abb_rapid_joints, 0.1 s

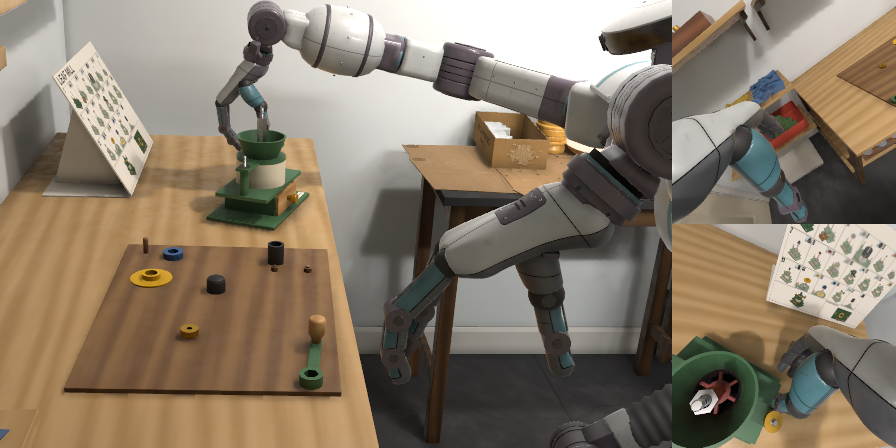R joints 125 63 -76 69 79 -89 25, 810 -598 132, -36 12 -92, 87 -30 -38, 38, tips 21 30 153, 33 88 154, 9 89 155. L joints 37 75 43 112 81 -100 12, 547 602 289, 0 0 -100, -100 0 0, 119, tips 21 13 152, 30 -130 154, 6 -130 154. Torso joints 284. Base. Camera 714 1248 665, -5 -93 -37, -100 4 5
T_ROB_R: MoveAbsJ [124.5,62.8,-75.8,69.5,78.6,-88.9,24.5], vmax, fine, tool0;
T_ROB_R: g_MoveTo 38.3;
T_ROB_R: Set_thumb [21.2,29.9,153.0];
T_ROB_R: Set_index [33.4,88.4,154.4];
T_ROB_R: Set_middle [8.9,88.8,154.7];
T_ROB_L: MoveAbsJ [36.8,75.4,43.0,112.3,81.2,-99.8,12.2], vmax, fine, tool0;
T_ROB_L: g_MoveTo 119.0;
T_ROB_L: Set_thumb [21.4,13.5,151.9];
T_ROB_L: Set_index [29.9,-129.6,153.6];
T_ROB_L: Set_middle [5.7,-130.1,154.5];
Set_torso [284.2];
Set_base [0.0,0.0,0.0];

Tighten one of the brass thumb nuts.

T_ROB_R: MoveAbsJ [124.1,64.8,-75.1,70.1,78.6,-88.6,23.0], vmax, fine, tool0;
T_ROB_R: g_MoveTo 39.0;
T_ROB_R: Set_thumb [20.4,28.8,153.0];
T_ROB_R: Set_index [33.2,89.0,154.4];
T_ROB_R: Set_middle [8.9,89.6,154.7];
T_ROB_L: MoveAbsJ [36.8,75.4,43.1,112.3,81.2,-99.8,12.2], vmax, fine, tool0;
Set_base [-0.1,0.0,0.0];
